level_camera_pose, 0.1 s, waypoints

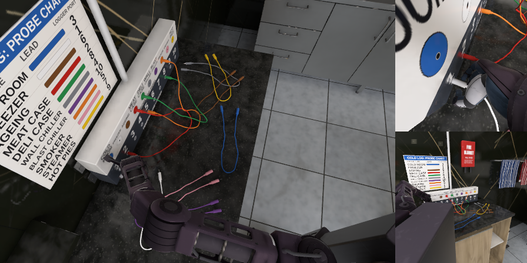R -302 850 317, -59 78 -21, 28 44 85, 13, tips 13 21 91, 14 56 91, 5 37 54, -8 35 48, -18 35 44. Base. Camera 903, -3 87 50, 100 3 0
R425713329441578479528544585013t500500500i500500500m500500500r500500500l500500500 B500500500

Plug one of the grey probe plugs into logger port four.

R428709330441578479527544586013t501501499i500501500m500500505r500498504l500498504
